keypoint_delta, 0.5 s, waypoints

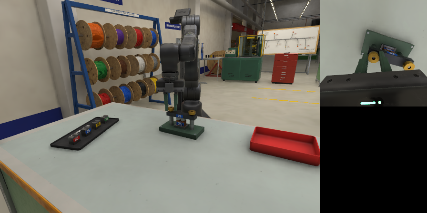R 36 238 721, 0 100 0, 98 0 -19, 27. Base. Camera 1257, -1 30 95, 100 5 0

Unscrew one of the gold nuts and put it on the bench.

R499499498536501475466501527 B500500500
